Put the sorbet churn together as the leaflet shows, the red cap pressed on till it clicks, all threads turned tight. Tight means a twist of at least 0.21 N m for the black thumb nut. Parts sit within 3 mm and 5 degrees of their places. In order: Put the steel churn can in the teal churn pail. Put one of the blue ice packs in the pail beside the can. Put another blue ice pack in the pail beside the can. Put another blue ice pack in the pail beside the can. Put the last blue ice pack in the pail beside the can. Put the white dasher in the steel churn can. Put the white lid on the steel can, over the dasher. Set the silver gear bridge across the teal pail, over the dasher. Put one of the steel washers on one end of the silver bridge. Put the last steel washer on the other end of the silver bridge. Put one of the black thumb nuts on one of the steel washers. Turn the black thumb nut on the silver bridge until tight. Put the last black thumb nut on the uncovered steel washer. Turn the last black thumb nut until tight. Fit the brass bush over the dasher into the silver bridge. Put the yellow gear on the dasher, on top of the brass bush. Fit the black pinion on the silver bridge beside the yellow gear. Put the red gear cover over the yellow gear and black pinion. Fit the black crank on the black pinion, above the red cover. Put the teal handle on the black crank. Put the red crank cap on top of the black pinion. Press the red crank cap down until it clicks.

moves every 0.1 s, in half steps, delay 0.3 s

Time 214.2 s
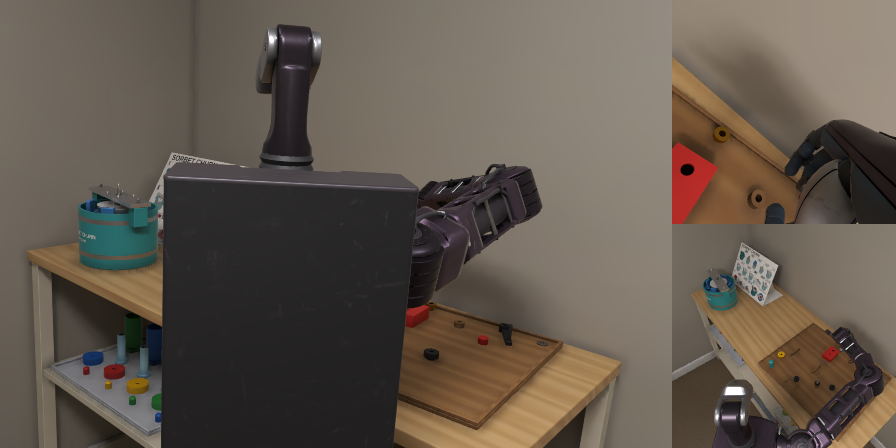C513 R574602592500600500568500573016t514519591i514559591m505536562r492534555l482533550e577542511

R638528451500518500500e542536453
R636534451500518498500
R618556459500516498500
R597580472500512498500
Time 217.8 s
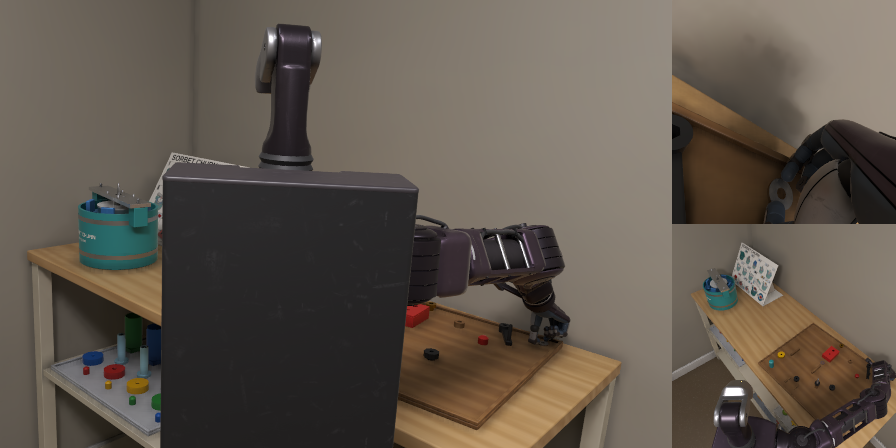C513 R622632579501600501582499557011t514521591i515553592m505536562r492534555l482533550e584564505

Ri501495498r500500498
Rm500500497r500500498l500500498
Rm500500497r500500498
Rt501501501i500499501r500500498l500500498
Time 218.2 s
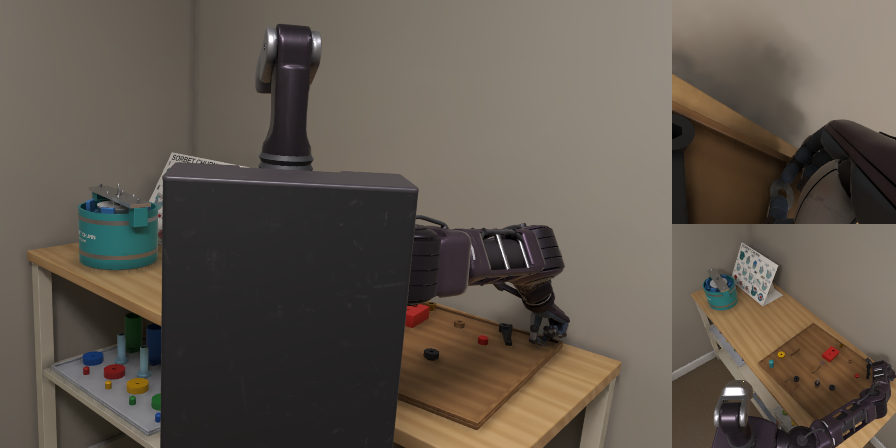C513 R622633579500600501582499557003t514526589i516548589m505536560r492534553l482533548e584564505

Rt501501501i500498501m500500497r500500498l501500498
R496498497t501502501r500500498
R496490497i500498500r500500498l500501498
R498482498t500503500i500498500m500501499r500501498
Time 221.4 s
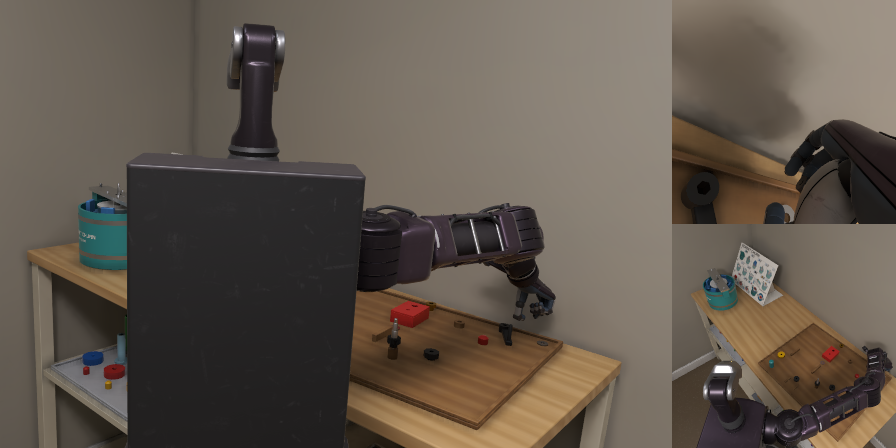C513 R616622585499600500587500549016t514519590i514560591m505536562r491533555l482533550e577557511

hold
hold
R514502480500512500500
R529508467500524500500
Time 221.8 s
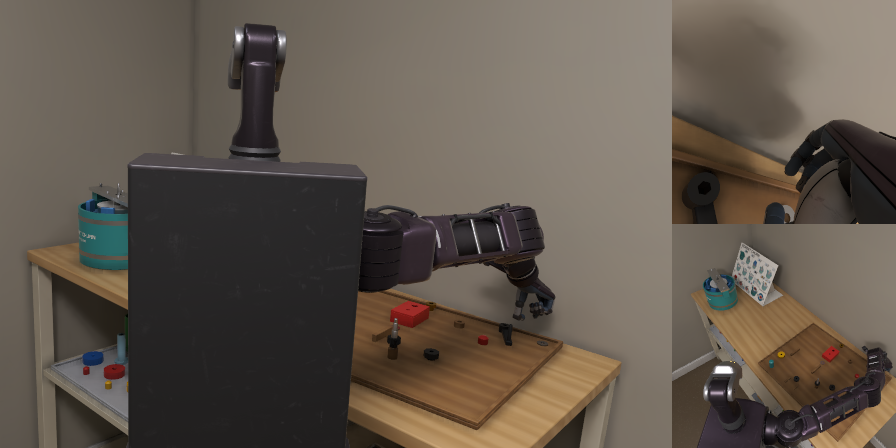C513 R616622586500600500587500549016t514519590i514560591m505536562r491533555l482533550e577557511

R534516462500528500500
R526522468500524500500
R514516480
R503506493
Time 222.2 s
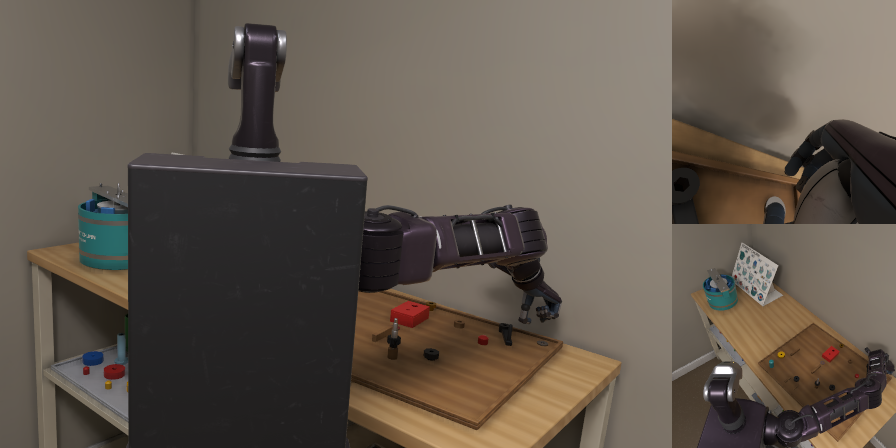C513 R620624581500600500592500539016t514519590i514560591m505536562r491533555l482533550e578558510

hold
hold
hold
hold
R496498499
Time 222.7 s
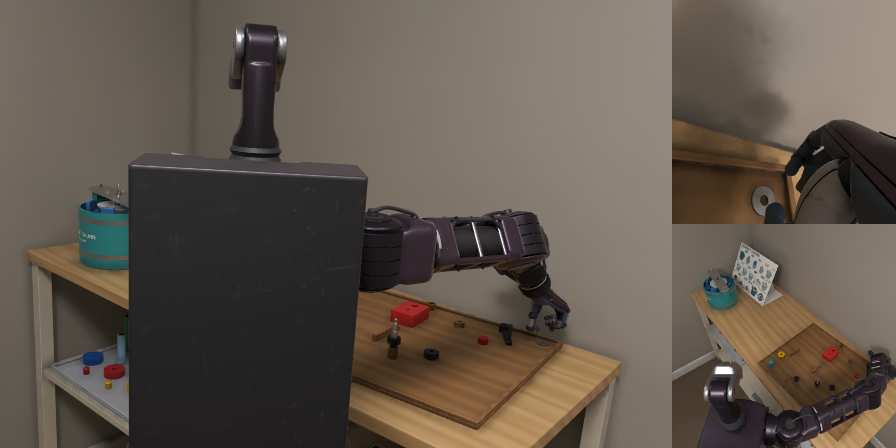C513 R622626579500600500594501533016t514519590i514560591m505536562r491533555l482533550e578559510

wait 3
R496514497
R498528498
R498538498500502498500
R498532498
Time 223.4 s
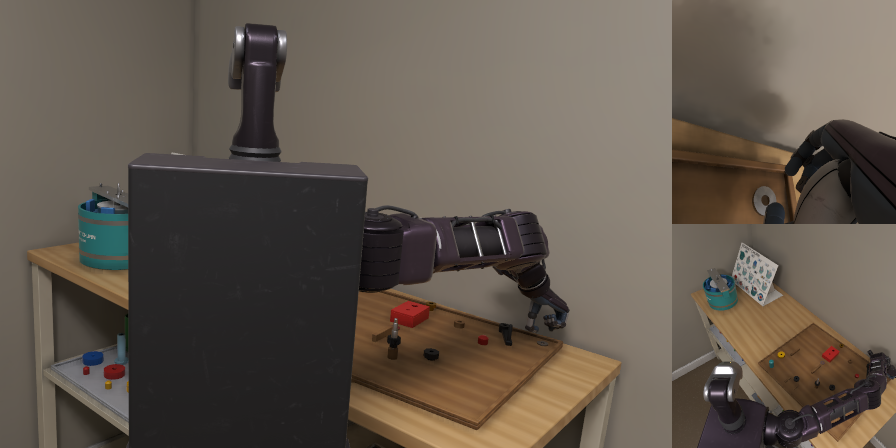C513 R622627579500600500594500533016t514519590i514560591m505536562r491533555l482533550e578559510

R496520497
hold
hold
Ri500500501
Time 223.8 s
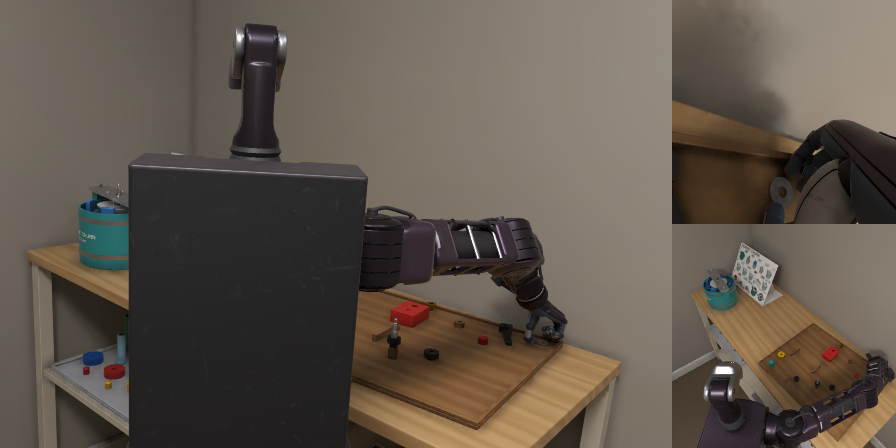C513 R622633579501600500595499533016t514519590i514560591m505536562r491533555l482533550e576563512

hold
Rt500505500i500496501
hold
Ri500496500
Ri501495500
Rt500501500
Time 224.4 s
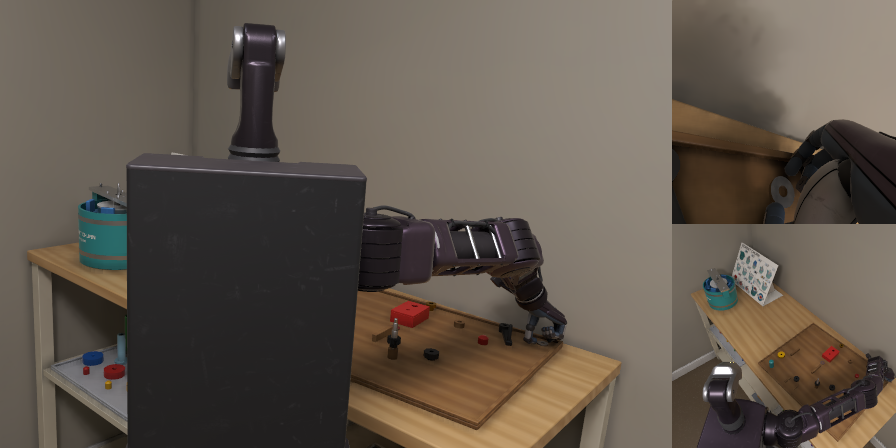C513 R622633579501600500595499533014t514521590i514559591m505536562r491533555l482533550e576563512

Rt500497500i501495500
Rt500496500i501495500
R496506499i501495500
Ri501495500
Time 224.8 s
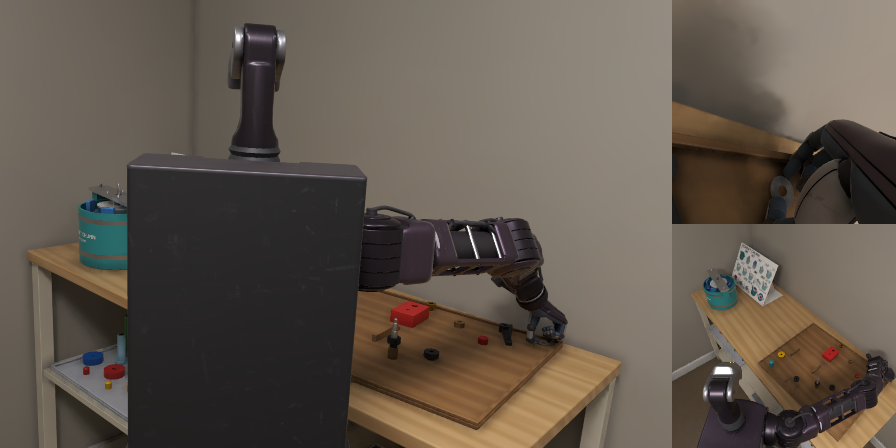C513 R622632579501600501595499533009t514524590i514557592m505536562r491533555l482533550e576563512

Ri500499500
Rt500504499i500499499m500500499
Rt500506498i500498498m500500497r500500498l500500498
R498498500
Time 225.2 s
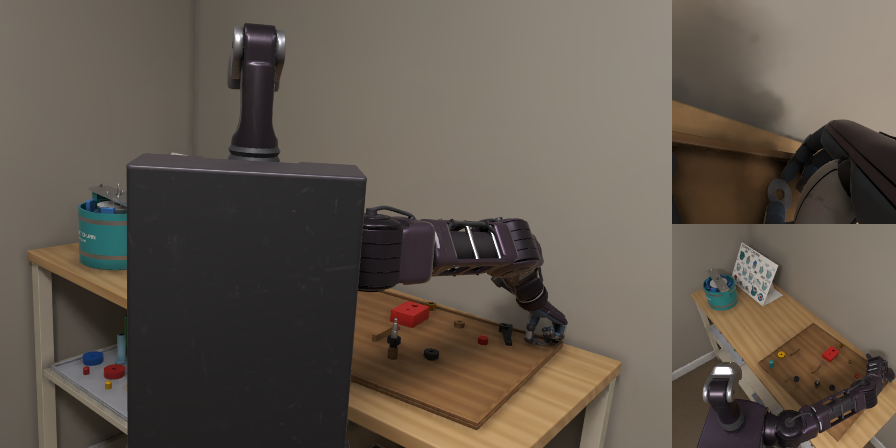C513 R622633579501600500595499532011t514520590i515552592m505536562r491533555l482533550e576563512

R498490500i501496498m500500497r500500497
R500482500t500503498m500500497l501500498
R498478500t500502499i501496498r500500498
R496468497t499500500i500497499m500500498r500500498l500500498
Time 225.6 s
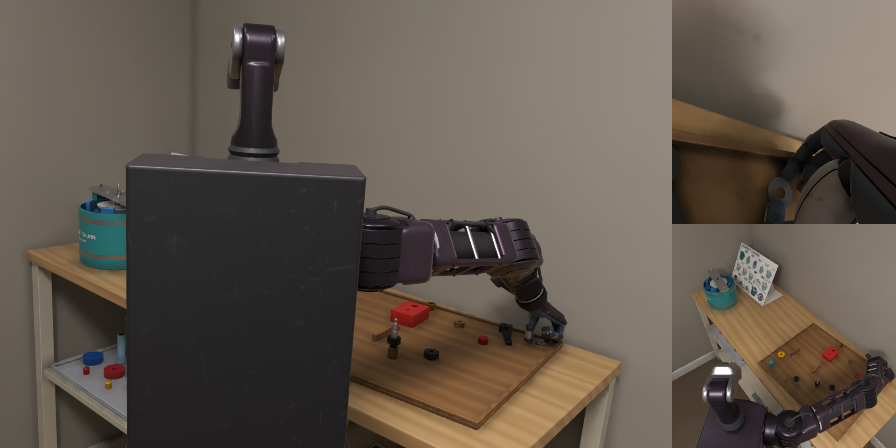C513 R622633579501600500595499533010t515522591i515554592m505536560r491533554l482533548e576563512

R496458497t499500499m500501499r500501498
R498446498i501496498r500501499
R496442497i501497499
R496450497
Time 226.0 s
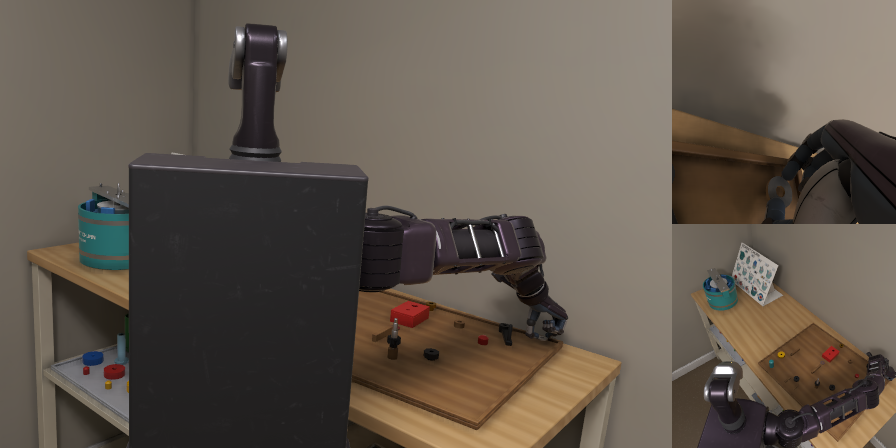C513 R622628579500600500595500533010t515522591i515554592m505536557r492533551l482533546e578560510

hold
hold
R498498498
hold
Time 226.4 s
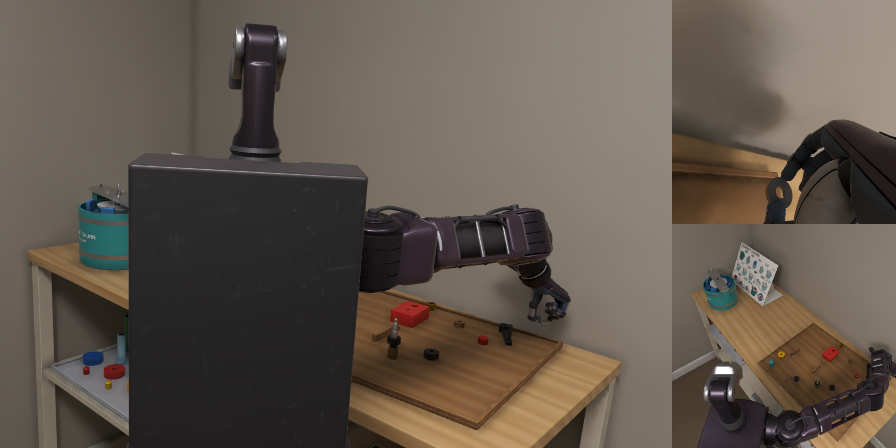C513 R622618579500600500595500533011t514522590i515554592m505537556r492534551l482533546e580556508

Rm500500501l501499499
hold
hold
Rl501499500
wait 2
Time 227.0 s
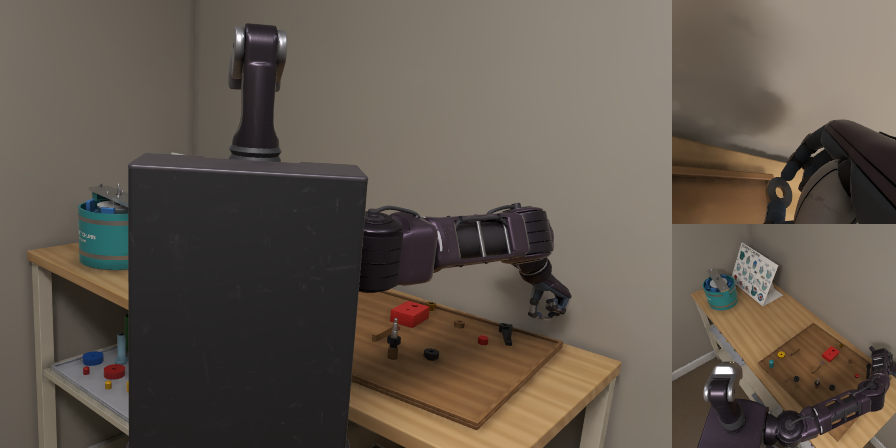C513 R622618579500600500595500533011t514522590i515554592m505537557r492534551l483532545e580556508

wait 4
B501501500
B503505499
B507510497
B511516494
B514521492
B517526491
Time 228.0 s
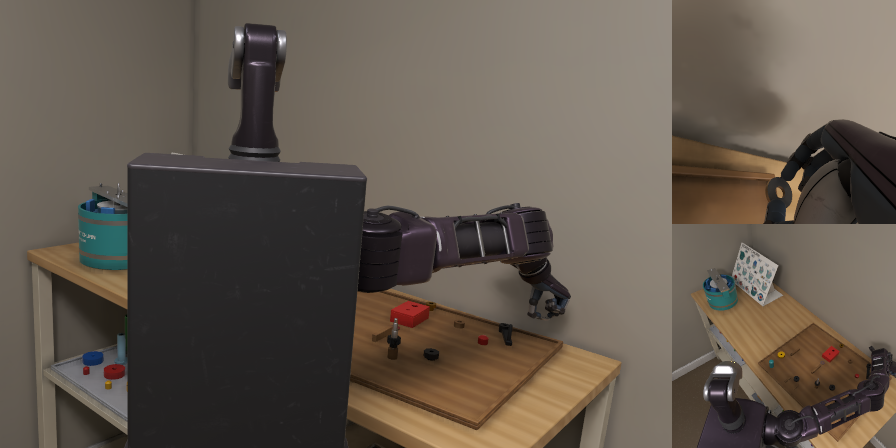C513 R621618579500600500595500532011t514522590i515554592m505537557r492534551l483532545e578556508

B521531490
B525536488
B528540487
B530544485
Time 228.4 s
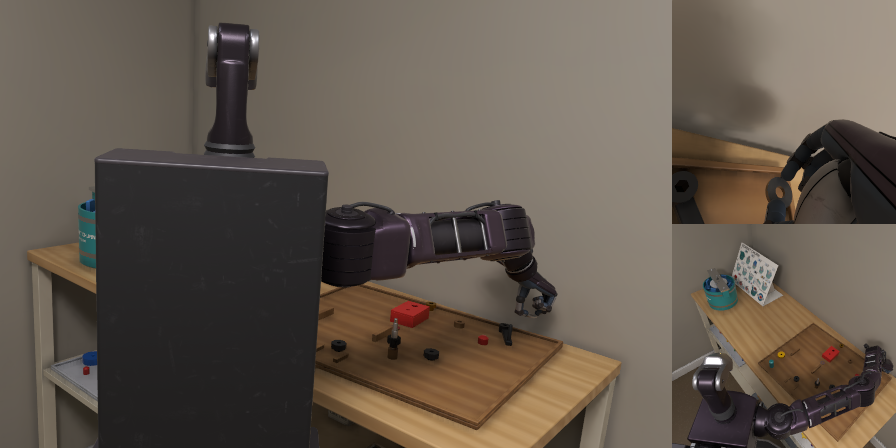C513 R613618582500600500595500530011t514522590i515554592m505537557r492534551l483532545e568556512

B533548484
B535551483
B537553482
B539556481
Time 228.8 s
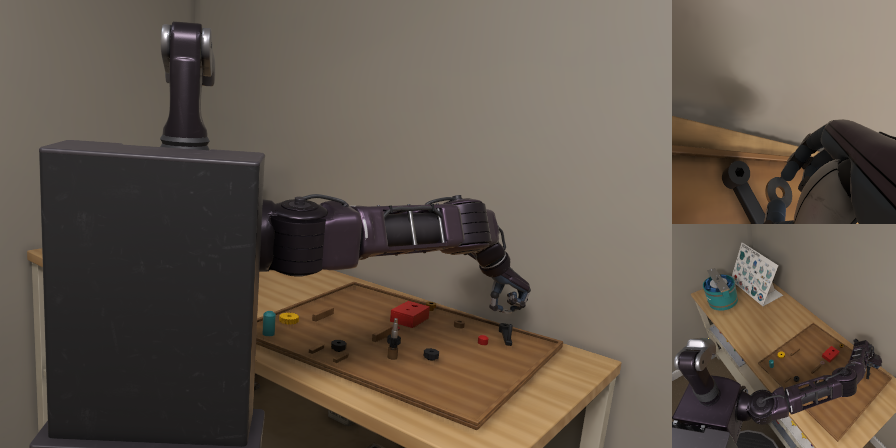C513 R599618587500600500597500526011t514522590i515553592m505537557r492534551l483532545e552556519

B541559480
B542560480
B543561479
B543561479
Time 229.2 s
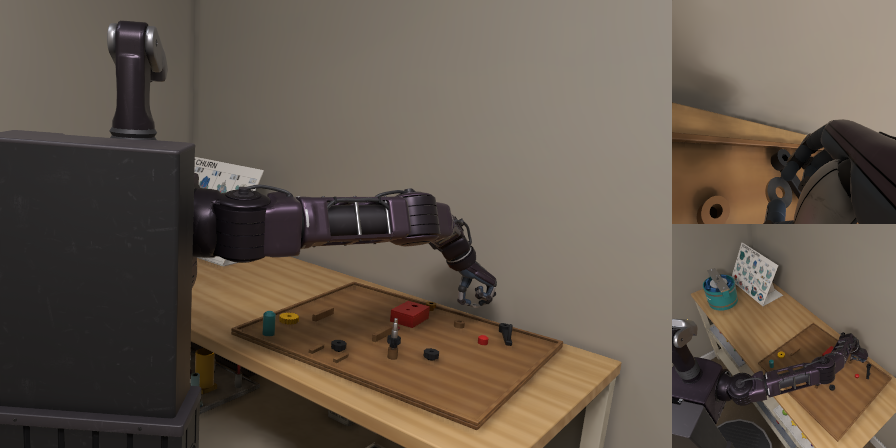C513 R582618594500600500598500520011t514522590i515553592m505537557r492534551l483532545e531556529

B543562479
B542561480
B541560480
B541559480
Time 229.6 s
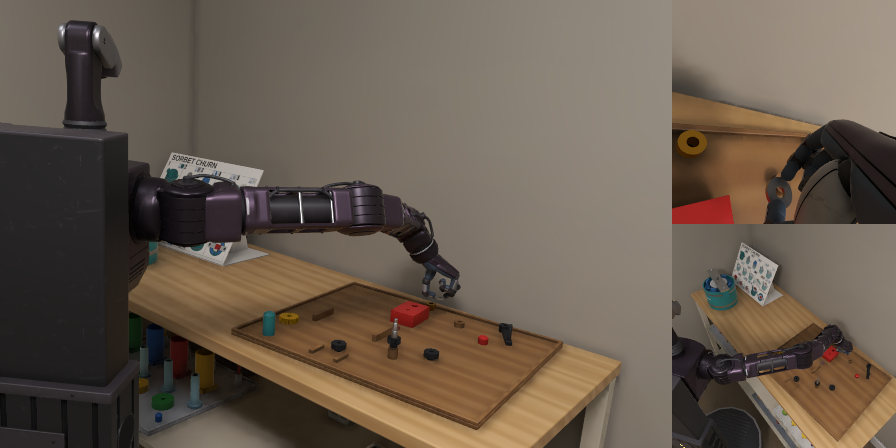C513 R563618604500600500599500514011t514522590i515553592m505537557r492534551l483532545e508556542

B539557481
B538555481
B537552482
B534549483
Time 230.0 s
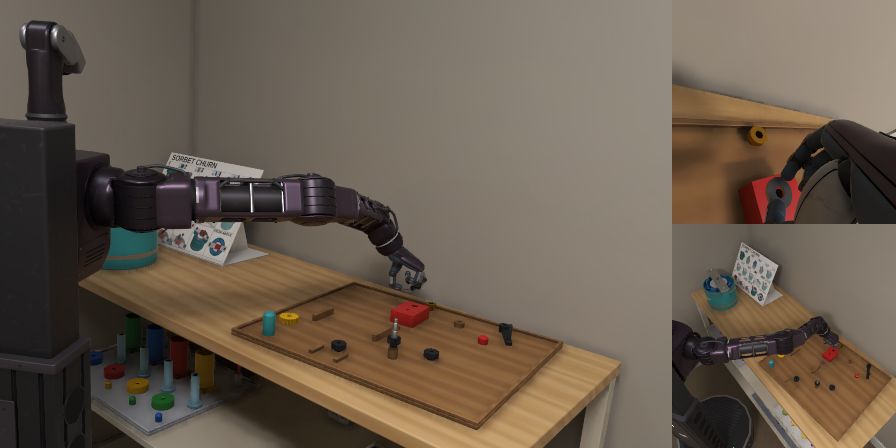C513 R546618614500600500600500508011t514522590i515553592m505537557r492534551l483532545e488556555

B531546485
B528542486
B526537487
B523533489
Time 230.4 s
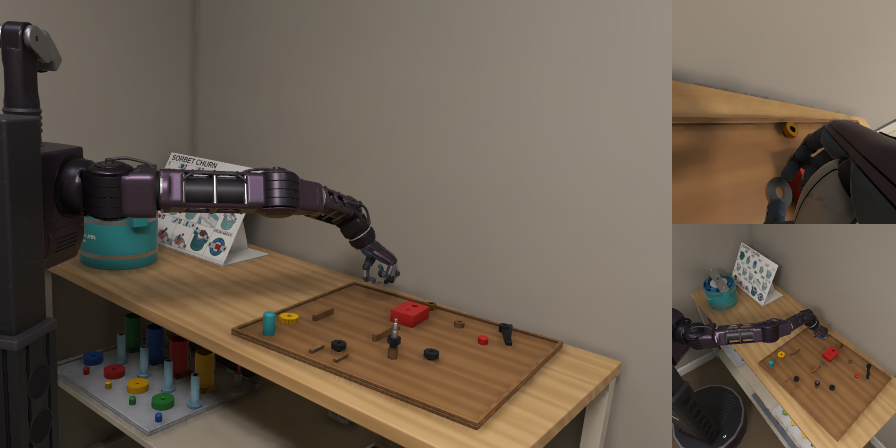C513 R532618623500600500600500503011t514522590i515553592m505537557r492534551l483532545e471556567

B520528490
R498498500 B516523492
B512518494
B508513496
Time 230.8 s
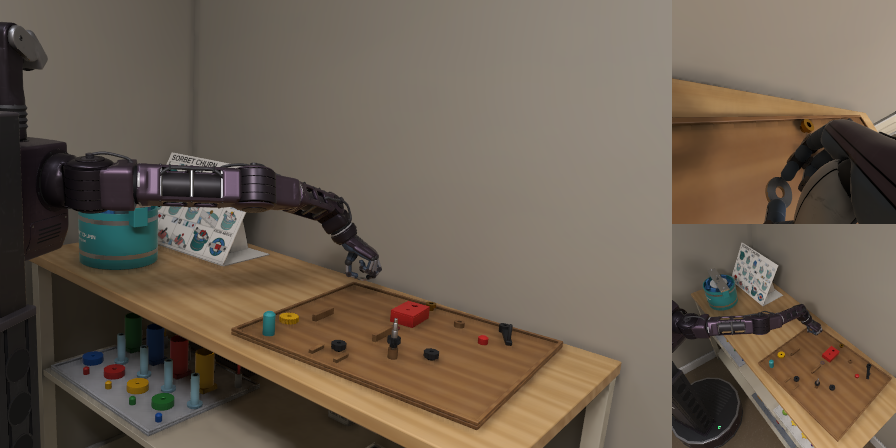C513 R523618630500600500600500500011t514522590i515553592m505537557r492534551l483532545e460556576

B505508498
hold
hold
hold
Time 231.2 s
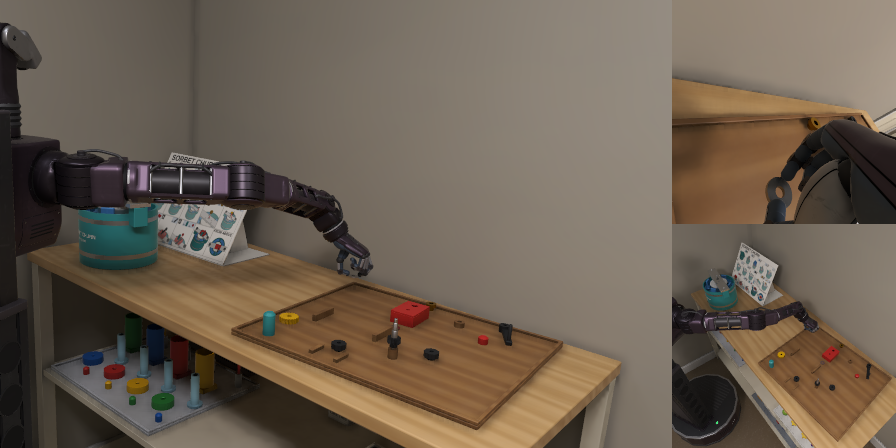C513 R519618632500600500600500498011t514522590i515553592m505537557r492534551l483532545e455556580

hold
hold
R496468499
R496436501
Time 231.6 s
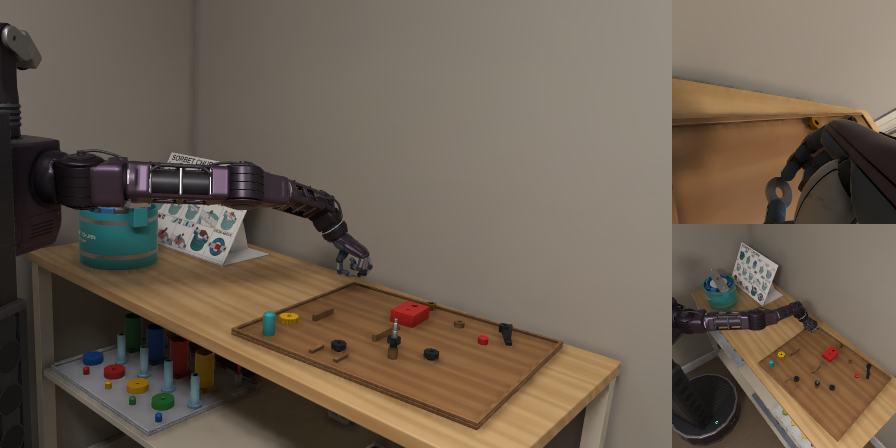C513 R519618632500600500600500498011t514522590i515553592m505537557r492534551l483532545e455556580

R488396510500496500500
R477376522500492500500
R456376551500484500500
R435396575500474500500e492458523
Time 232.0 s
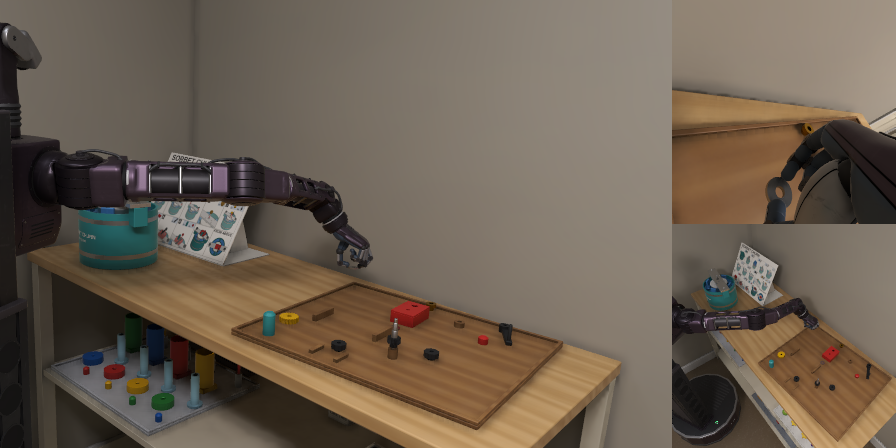C513 R519608633500600500600500499011t514522590i515553592m505537557r492534551l483532545e455552578

R416432600498466500500e486464540
R406462610500464500500e484474552
R400482617500462500500
R398488617500460500500
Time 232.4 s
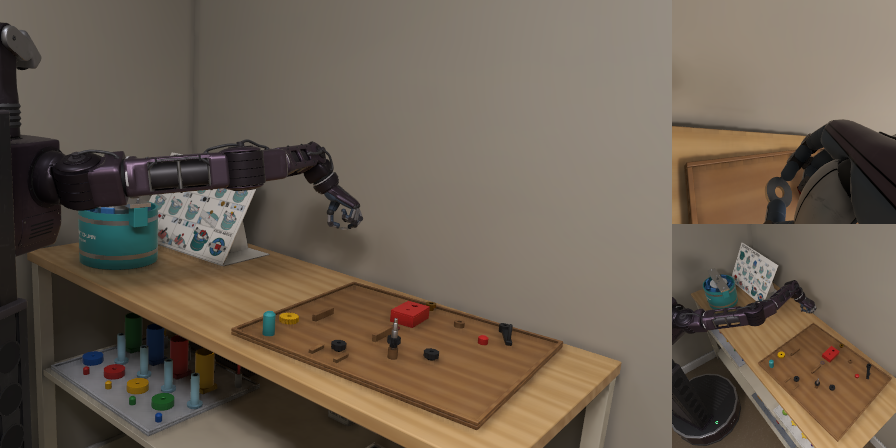C513 R508587646501600500599499515011t514522590i515553592m505537557r492534551l483532545e454545581

R393492612500460500500
R387492609502460500500
R383492602500460500500e466488561
R380490597500460500500e462488558
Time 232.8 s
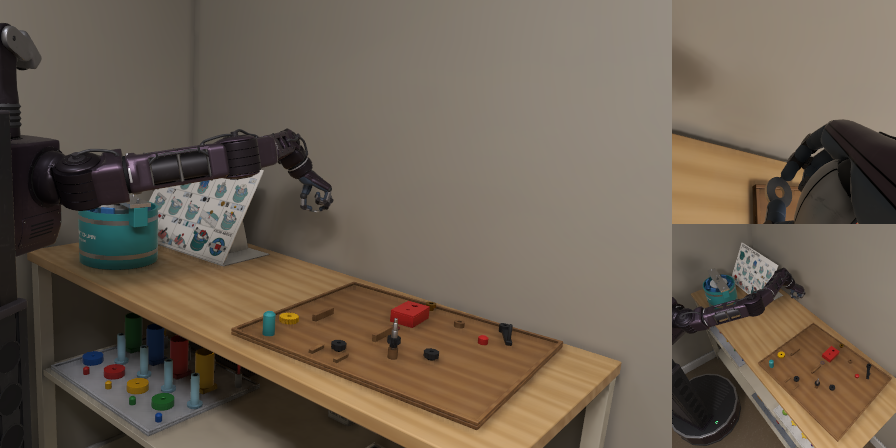C513 R488585669501600500592499540011t514522590i515553592m505537557r492534551l483532545e449542593

R375490588500460502500e461488556
R370492583502460502500
R368492574502460500500
R362492569502460500500
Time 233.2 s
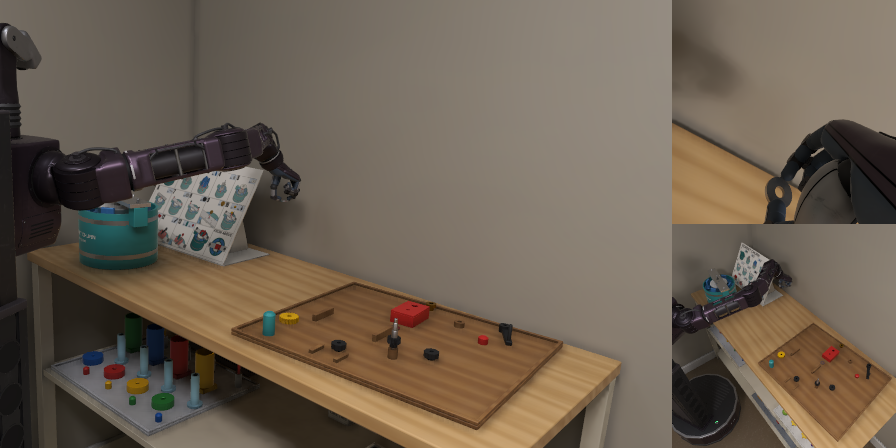C513 R465583689501600500578500563011t514522590i515553592m505537557r492534551l483532545e442540605

R357490564500460500500e452494550
R355490558500460500500e447492551
R354490551500460500500e444490546
R351492545502458502500
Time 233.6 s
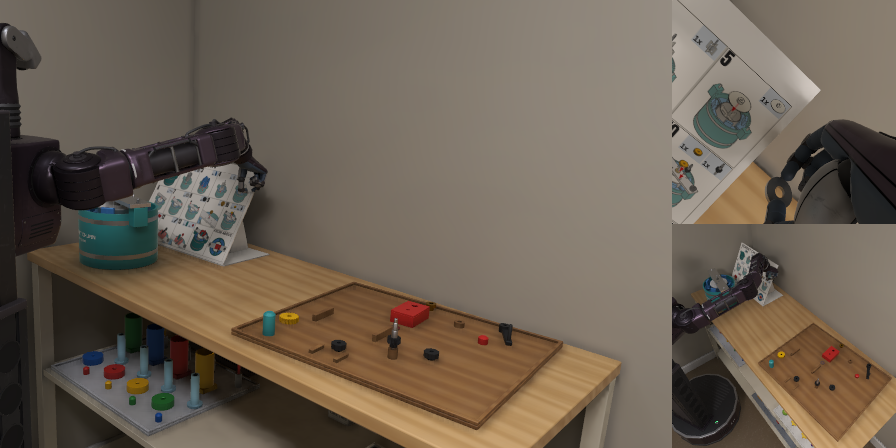C513 R439582703500600500558500582011t514522590i515553592m505537557r492534551l483532545e434539616

R348492536502458502500
R348492528502460502500
R347490522502460502500e443498534
R344492515502460502500e439496531
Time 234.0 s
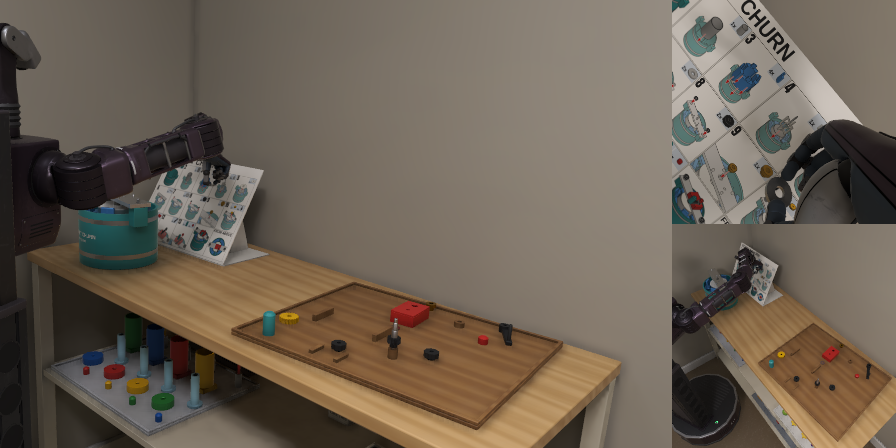C513 R410581712500600500533500594011t514522590i515553592m505537557r492534551l483532545e423538625

R344492507502460502500e437496531
R343492498501460504500e437502529
R347492493501460504500e434502528
R347492491501460504500
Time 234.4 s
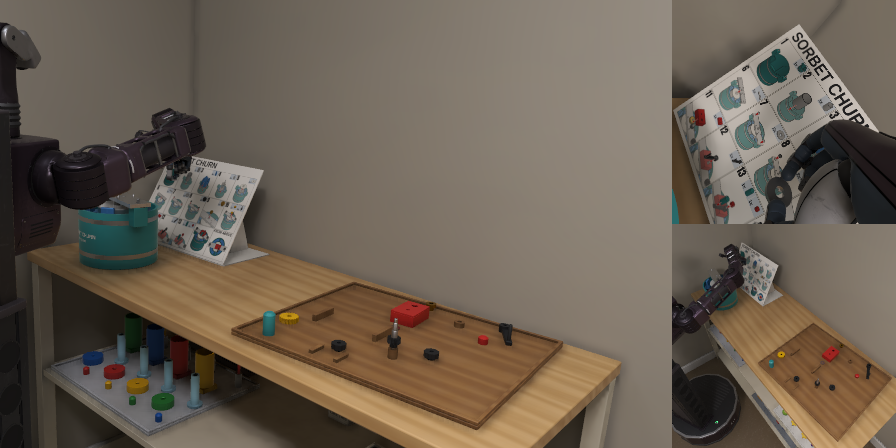C513 R380579715499600501507499600011t514522590i515553592m505537557r492534551l483532545e410538631

R347492491504462503500
R357498491504464503500
R395518494502474502500
R440536497502484502500
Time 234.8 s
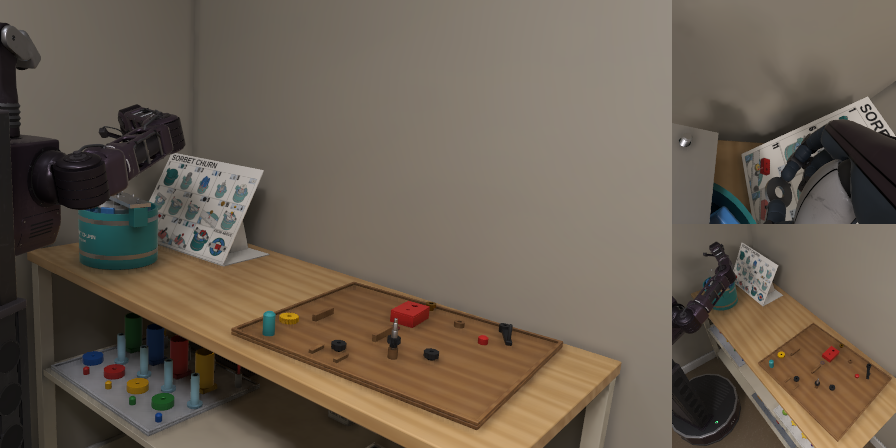C513 R351578714496600501480499598011t514522590i515553592m505537557r492534551l483532545e397539636

R476530497
hold
hold
hold
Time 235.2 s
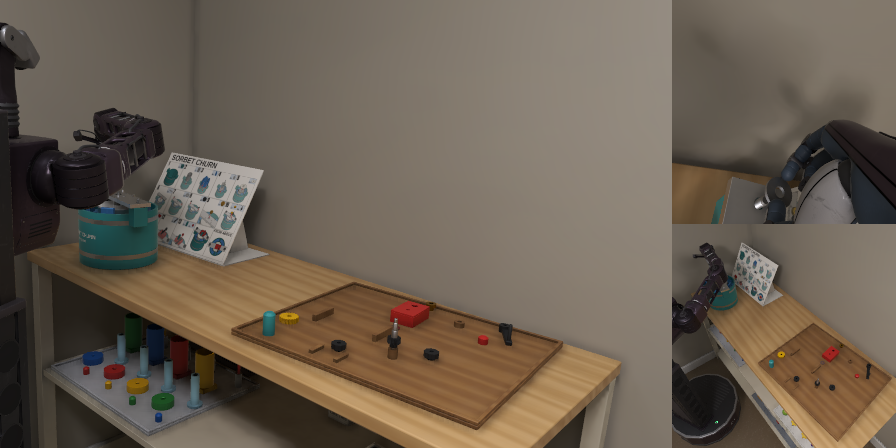C513 R336583714495600501467497595011t514522590i515553592m505537557r492534551l483532545e388543639

hold
hold
hold
R500500498
hold
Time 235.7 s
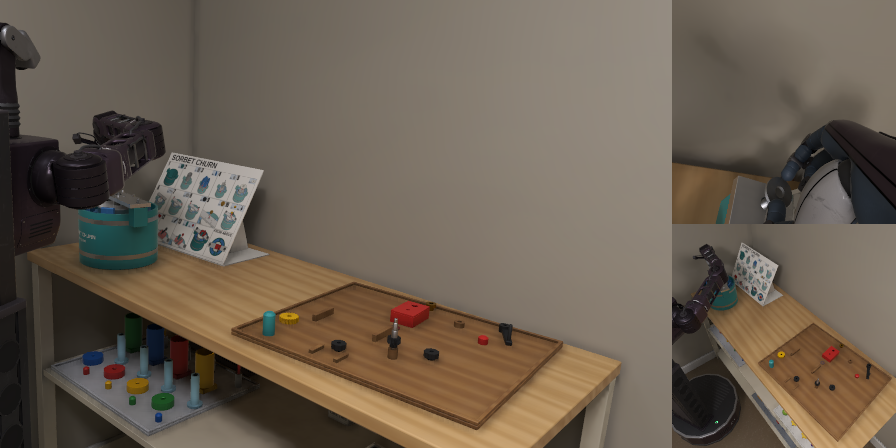C513 R336583713495600501468497595011t514522590i515553592m505537557r492534551l483532545e388543639

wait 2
R501504496498500502500
R501508496497500504500
R501512496497500504500
R498514498
R498516498
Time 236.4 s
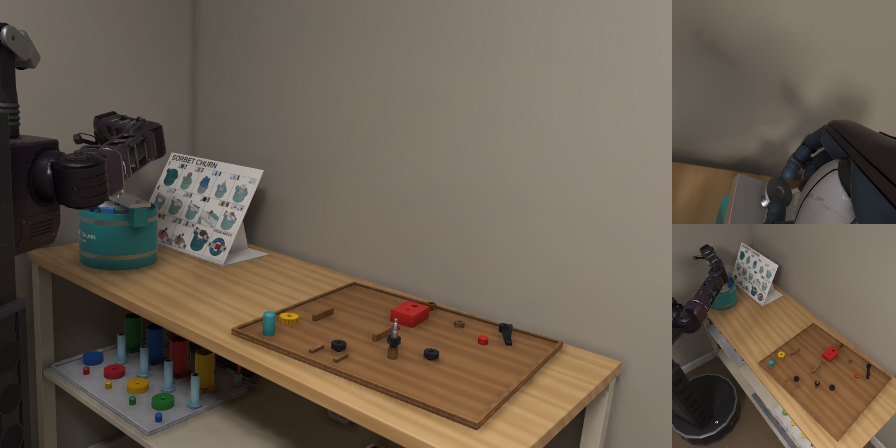C513 R336584713494600500468498595011t514522590i515553592m505537557r492534551l483532545e389544639

R498516498
R498510498
hold
hold
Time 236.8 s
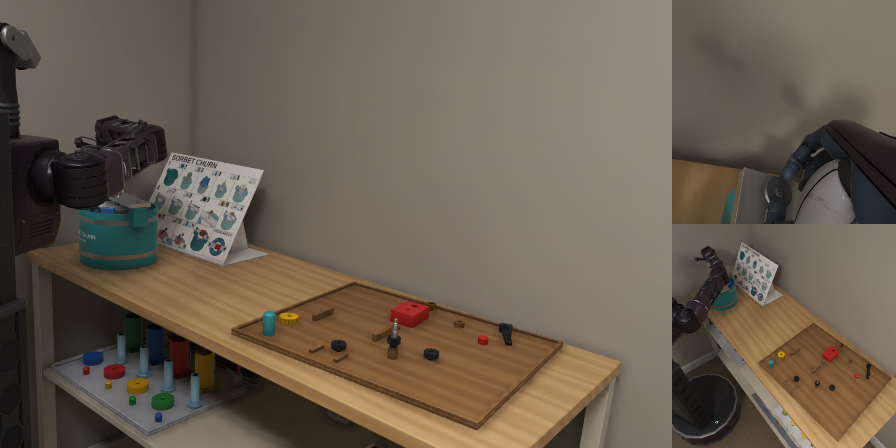C513 R336587713493600500468498595011t514522590i515553592m505537557r492534551l483532545e390546639

R498500498
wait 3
Ri500499500
Rt499500500i500499500
Rt500498500i500502500
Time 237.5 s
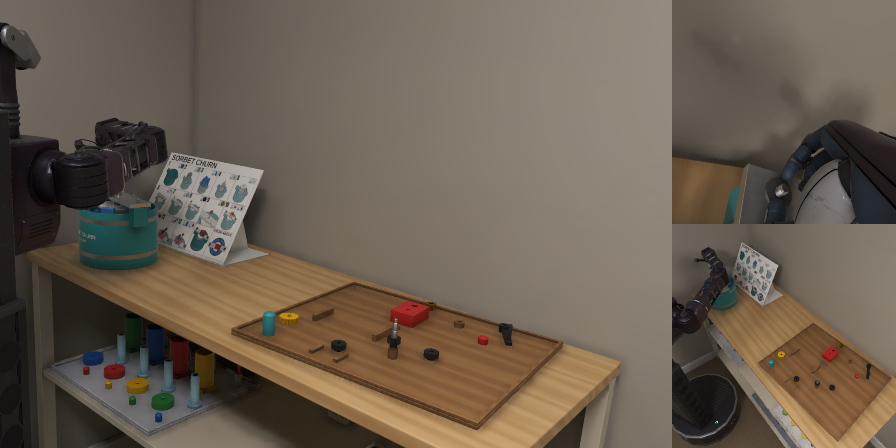C513 R336588713493600500468498595011t514522590i515553592m505537557r492534551l483532545e390546639

Rt500495501i500505500
Rt500495500i499507500l500500501
Rt500498500m500500503r500500502l500500502
Rm500499504
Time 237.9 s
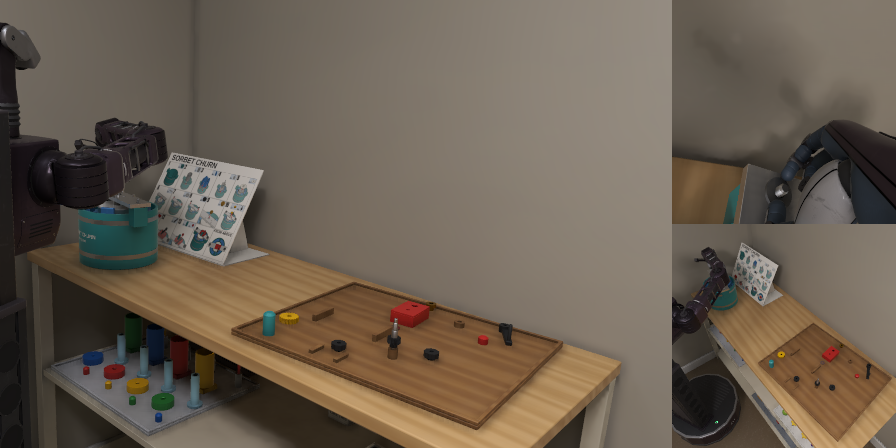C513 R336588713493600500468498595013t514520590i515555592m505537557r492534551l483532545e390546639

hold
R498486500m500500502r500500502l500500501
R498460500m500500501l500500501
R498442498m500500501r500500502
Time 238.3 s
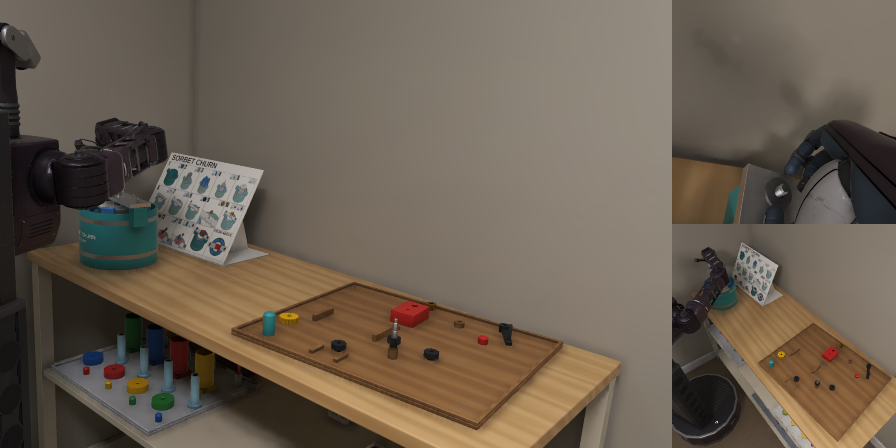C513 R336588713493600500468498595018t514518590i514560592m505536561r492534552l482532547e390546639

R497436495r500500502l500500501
R498452498l500501501
R498472500
hold
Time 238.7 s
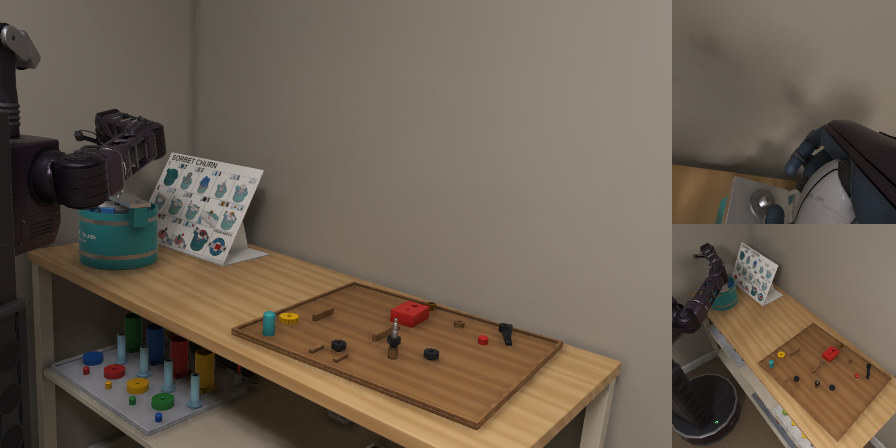C513 R336579713493600500468498595018t514518590i514560592m505536562r492534554l482532548e389542638

Rl500501501
hold
B500499499
B498493490
B494481474
